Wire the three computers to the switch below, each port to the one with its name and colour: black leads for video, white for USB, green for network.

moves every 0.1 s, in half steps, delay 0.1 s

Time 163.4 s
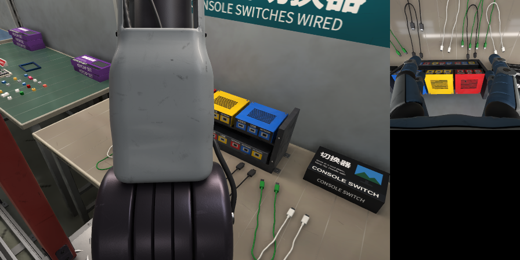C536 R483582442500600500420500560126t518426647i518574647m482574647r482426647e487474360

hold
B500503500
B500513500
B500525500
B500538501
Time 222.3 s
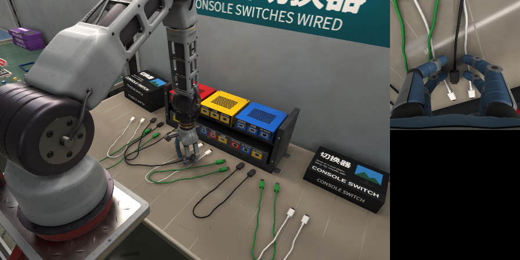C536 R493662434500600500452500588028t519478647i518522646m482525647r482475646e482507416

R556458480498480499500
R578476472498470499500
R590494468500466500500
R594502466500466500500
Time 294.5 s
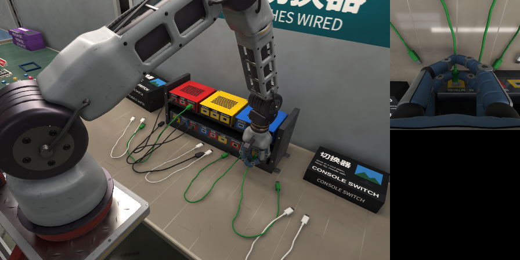C536 R553651415501600501419500558000t519499646i518507646m482512645r482489645e512507387

R507498507
R506498509
R508496510
R510496511
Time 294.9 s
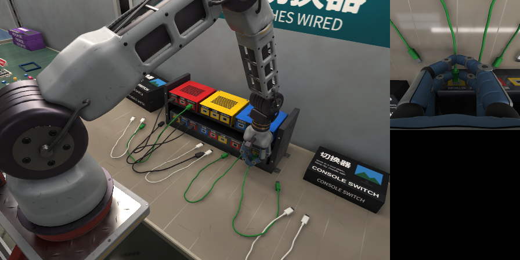C536 R554651416500600501419500558000t519499646i518507646m482512645r482489645e513508388

R510496514
R513496516
R513496513
R511496512
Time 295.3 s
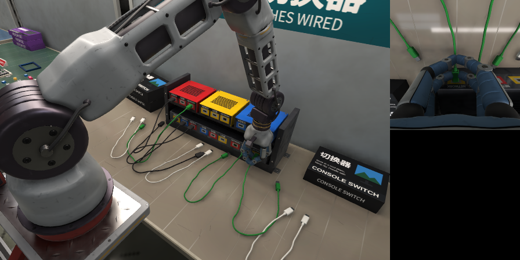C536 R555651417500600501419500558000t519499646i518507646m482512645r482489645e513508388

hold
hold
R506494506t499534472i500452457m500454464r500545464
R502494501t499516488i500471480m500471484r500528484
R503496499t499491499i500501497m500497499r500502499
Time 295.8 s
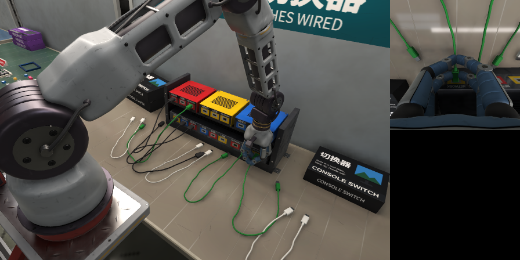C536 R555650417500600501419500559000t519499646i518507646m482512645r482489645e513508388

Rt500482501i500513501m500507502r500491502
Rt500482501i500514502m500508501r500490502
R500498500t500489501i500511502m500507501r500491501
Rt500497500m500503500r500497500
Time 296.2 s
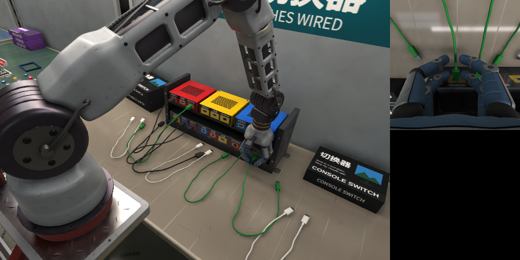C536 R555650417501600502419500558021t519480646i518517647m482519647r482481647e512508388

Rt500501500
Rm500499500r500501500
Rr500501500
R498498499
R492484490
R482468481
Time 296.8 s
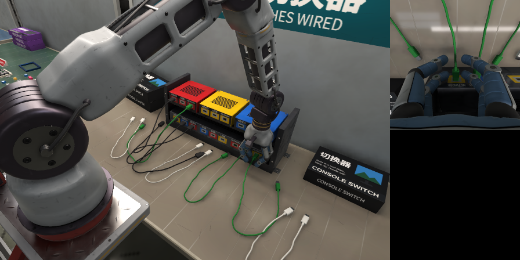C536 R554649416501600502419500558024t519480646i518520647m482520647r482480646e512507388

R462458478500502500500
R443462489499506502500
R427486519499510502500
R418512549499512502500
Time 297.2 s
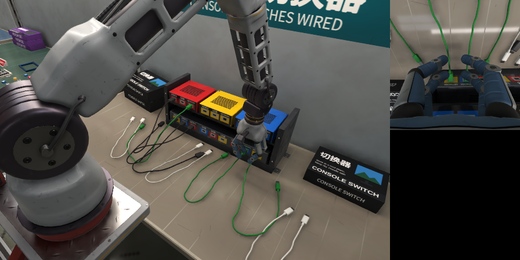C536 R547642413501600502420500560024t519480646i518520647m482520647r482480646e507498385

R413524563499514502500
R419528564499514502500
R446546560499510502500
R474562550499506502500
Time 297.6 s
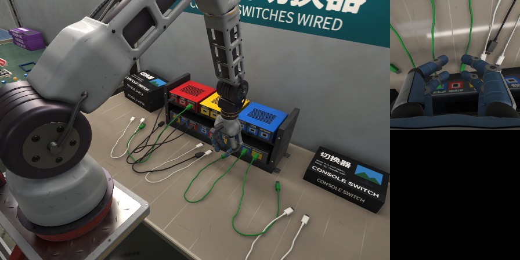C536 R527647427500600500427500568024t519480646i518520647m482520647r482480646e499499396

R496560536
R506542520
R509522508
hold
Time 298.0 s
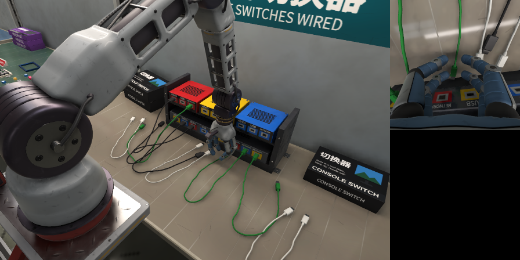C536 R527658434500600500428500570024t519480646i518520647m482520647r482480646e499509404

R500500500
hold
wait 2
R502512501500502500500
R503524499500504500500
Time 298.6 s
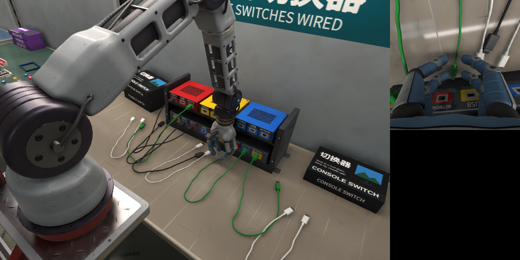C536 R527658434500600500428500570024t519480646i518520647m482520647r482480646e499510405

R503530499500506500500
R503526499500506500500
R500516500
hold
